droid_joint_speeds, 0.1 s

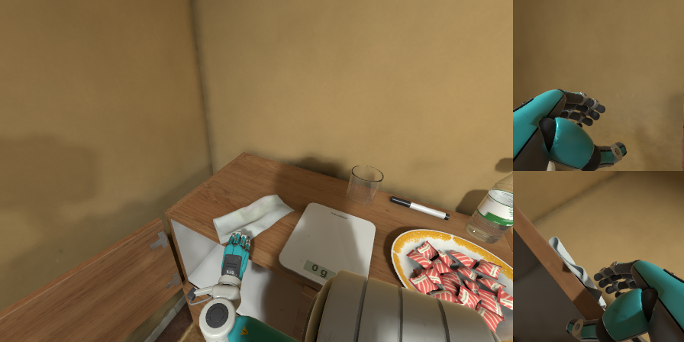R joints -7 13 -1 100 -80 -71 94, 293 -337 798, 30 -75 -59, 22 -54 81, 45, tips 10 4 82, 14 59 82, 3 59 83, -9 59 81, -18 58 72. L joints -19 19 5 106 65 3 5, 338 210 792, 76 -44 -47, -64 -63 -44, 35, tips 10 -9 82, 14 -53 83, 2 -54 83, -8 -54 80, -18 -55 72. Torso joints 313. Head -60 33. Camera 89 -77 1223, 42 -73 -55, -87 -50 0

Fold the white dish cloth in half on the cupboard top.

[0.00, 0.02, 0.01, -0.13, -0.02, 0.03, 0.14, 0.28, 0.000, 0.000, 0.000, 0.000, 0.000, 0.000, 0.000, 0.000, 0.000, 0.000, 0.000, 0.000, 0.000, 0.000, 0.000, 0.00, 0.00, 0.00, 0.00, 0.00, 0.00, 0.00, 0.45, 0.000, 0.000, 0.000, 0.000, 0.000, 0.000, 0.000, 0.000, 0.000, 0.000, 0.000, 0.000, 0.000, 0.000, 0.000, 0.000, 0.00, 0.00]
